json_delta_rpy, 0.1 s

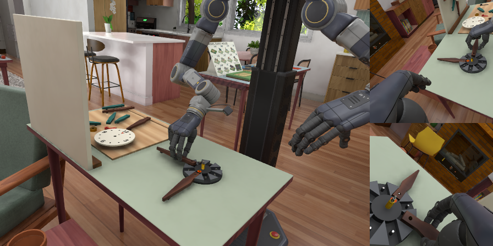R 449 -4 807, 20 2 -98, 97 12 20, 21, tips 15 29 124, 24 65 125, 6 65 125, -10 42 56, -22 41 51. L 419 370 984, -16 -20 -97, -77 64 0, 96, tips 15 12 123, 21 -106 124, 4 -106 125, -13 -107 122, -28 -104 102. Base. Camera 1006 496 1217, -70 -62 -37, -68 73 6

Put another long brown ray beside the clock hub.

{"right": {"position": {"x": 0.8, "y": -0.6, "z": -1.8}, "rotation": {"roll": -0.6, "pitch": 1.3, "yaw": -0.1}, "grip": 0.07}}
